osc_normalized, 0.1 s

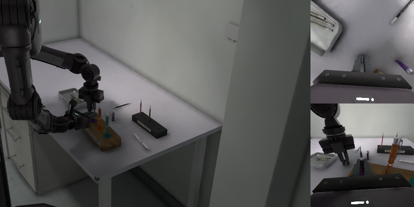R 324 163 75, 72 66 -21, 68 -74 0, 9. L 327 281 17, 0 0 -100, 84 -55 0, 9. Base. Camera 204 -1386 998, 22 85 -48, 97 -22 6

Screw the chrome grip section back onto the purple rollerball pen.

[0.000, 0.000, 0.000, 0.000, 0.000, 0.000, 1.00, 0.000, -0.005, 0.057, 0.011, -0.031, 0.065, 1.00, 0.000, 0.000, 0.000]
